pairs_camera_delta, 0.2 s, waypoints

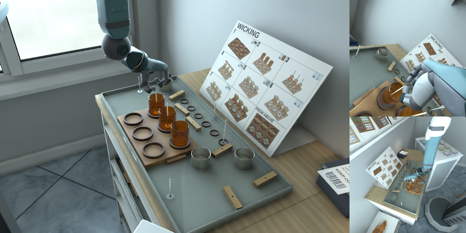R -54 -86 993, 9 77 64, 79 -44 42, 5, tips 17 32 106, 18 62 108, 7 44 74. Camera 627, 0 -81 -58

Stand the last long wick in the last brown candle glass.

position x=+69 y=+13 z=-47 rotation rx=-0.5 ry=+6.4 rz=+5.5 grip=+1 thumb thumb_x=+0 thumb_y=+0 thumb_z=+0 index index_x=+0 index_y=+0 index_z=+0 middle middle_x=+0 middle_y=+0 middle_z=+0
